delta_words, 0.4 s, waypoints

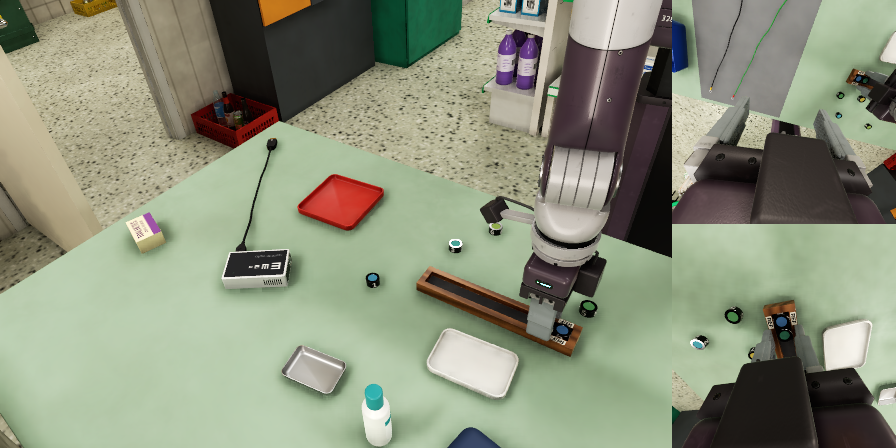R 206 532 409, 0 100 0, -60 0 -80, 31. L 412 344 304, 0 100 0, -83 0 55, 94. Camera 1381, -8 64 76, 99 12 0

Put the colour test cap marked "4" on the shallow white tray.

R near 1 close 17
